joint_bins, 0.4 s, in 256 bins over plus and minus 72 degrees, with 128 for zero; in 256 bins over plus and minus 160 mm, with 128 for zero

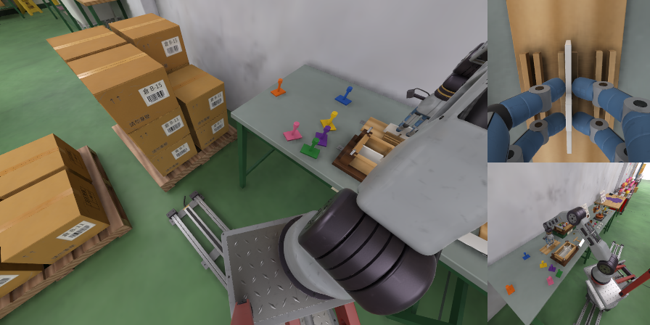R joints 60 45 84 0 51 -3, 616 -556 52, 0 0 -100, 55 -83 0, 5, tips 19 -10 146, 18 11 146, -18 10 147, -18 -10 146. Torso joints 381. Base. Camera 292 175 519, 54 -12 -83, -21 -98 0

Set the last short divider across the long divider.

128 127 128 128 129 128 1 128 133 126 128 120 125 128 120 125 128 136 125 128 128 128 128
